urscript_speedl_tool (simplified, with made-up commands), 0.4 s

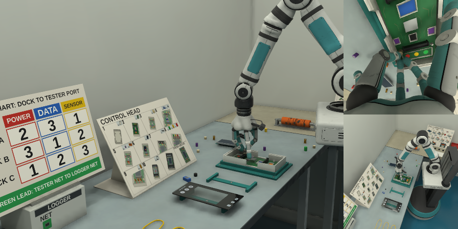R 291 559 1585, 3 100 7, -95 1 31, 7, tips 0 -12 146, 108 -35 133, 8 9 147, -7 8 148, -110 -36 132. Base. Camera 616, -1 25 97, 100 3 0

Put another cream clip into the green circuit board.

speedl(in_tool([-0.122, 0.107, -0.022, 0.00, 0.03, 0.41]), a=5)
rq_move(208)
set_thumb([0.000, -0.007, 0.000])
set_index([0.003, -0.001, -0.002])
set_middle([0.002, 0.003, -0.002])
set_ring([-0.008, 0.010, 0.002])
set_little([-0.003, -0.001, -0.002])
set_base([0.000, 0.000, 0.000])
